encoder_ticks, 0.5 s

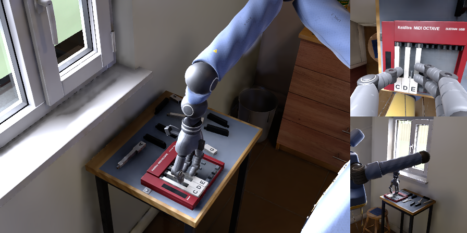R joints 108 19 -113 120 -60 6 -92, 588 54 53, -2 13 -99, 20 -97 -13, 27, tips 0 -26 176, 15 23 176, -15 23 176. Torso joints 593. Base. Camera -26 773 1098, 52 -56 -65, -72 -69 2
3275,2264,761,3418,1369,2117,1004,27,0,-26,176,15,23,176,-15,23,176,593,0,0,2048

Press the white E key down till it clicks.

3289,2284,771,3418,1365,2139,991,33,0,-27,176,15,29,180,-15,28,180,592,0,0,2048
